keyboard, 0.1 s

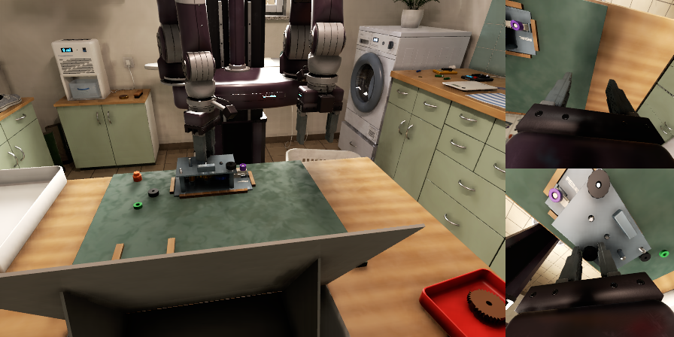R -124 358 714, -1 100 0, -39 0 -92, 32. L 157 296 683, 0 100 0, 99 0 17, 65. Base. Camera 444, 0 49 87, 100 -1 0

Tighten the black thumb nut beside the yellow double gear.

R> f1 q12
